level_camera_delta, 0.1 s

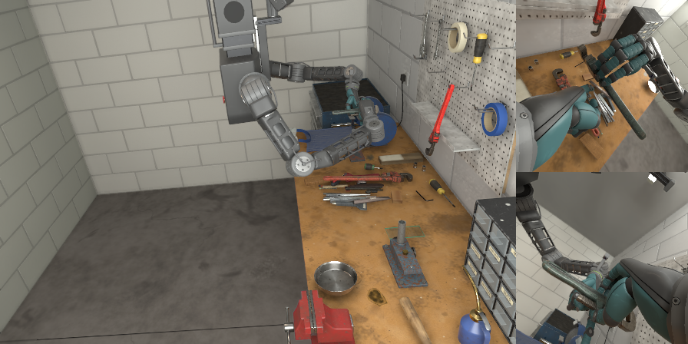R 396 679 1730, 0 43 90, 1 -90 43, 30, tips 15 18 124, 20 62 125, 4 63 125, -12 66 121. L 326 711 1779, -76 51 -41, -65 -59 48, 0, tips 25 -84 87, 27 -144 97, 5 -40 64, -10 -37 59. Camera 1061, -5 48 88, 99 11 0

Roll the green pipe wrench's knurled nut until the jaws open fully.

R500498500500500500485t502533490i500485494m501491496r500498500 L502509477500500500500t500500500i500500500m500500500r500500500
